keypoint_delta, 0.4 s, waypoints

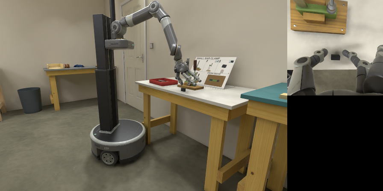R 334 219 1246, 34 93 13, 55 -8 -83, 45, tips 0 -35 175, 30 124 157, 0 33 178, -30 125 157. Base. Camera 1043, 0 25 97, 100 1 0

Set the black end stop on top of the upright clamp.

R492502493498500503502499495t500496501i500499501m500503500r500500500 B500500500
